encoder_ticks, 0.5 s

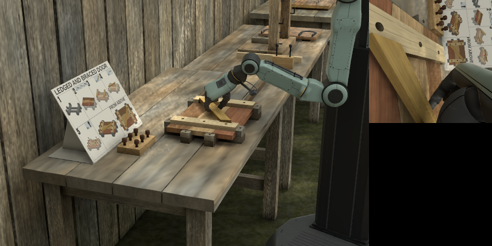R joints 56 -4 119 -14 -71 -36, 290 -437 78, -38 -44 -82, 82 -57 -7, 16, tips 20 32 148, 21 81 150, 8 54 76, -13 52 68. Torso joints 670. Base. Camera 2073 911 870, -71 -60 -36, -64 77 -1
2687,2006,3398,1891,1239,1644,16,20,32,148,21,81,150,8,54,76,-13,52,68,670,0,0,2048

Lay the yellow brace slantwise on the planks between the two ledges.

2683,1974,3395,1881,1315,1671,1,23,56,141,24,57,143,8,54,76,-13,51,68,670,0,0,2048
